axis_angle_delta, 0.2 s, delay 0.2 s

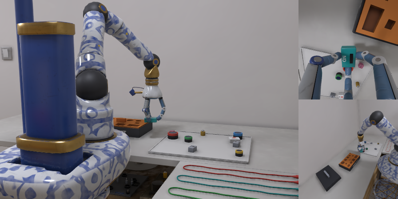R 478 -71 103, -1 -1 -100, 96 -28 0, 39, tips 0 -27 146, 25 15 146, -23 13 146. Base. Camera -862 -522 401, 93 32 -15, 33 -94 -1

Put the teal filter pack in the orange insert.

position: 3.5 8.9 -1.1; rotation: 0.03 -0.01 -1.00 13.7; gripper: 2.4; thumb: 0.0 0.5 -0.2; index: -0.7 -0.5 -0.2; middle: 0.4 -0.4 -0.1
base: 0.0 0.0 0.0
